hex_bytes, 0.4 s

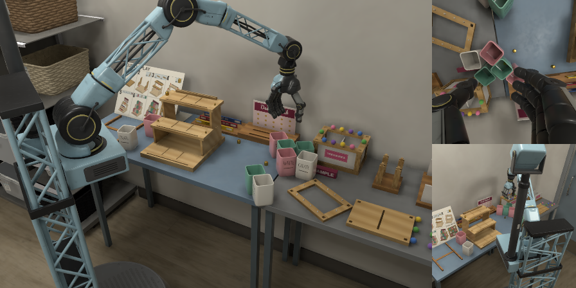R 263 762 1482, 0 100 0, -74 0 67, 73, tips 0 -68 176, 30 28 178, 0 28 178, -30 28 178. Base. Camera 1020, -2 52 85, 100 3 0

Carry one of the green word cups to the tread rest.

83486092B7F5807586A5D8008258048007C88068007C88068007C8806800800800
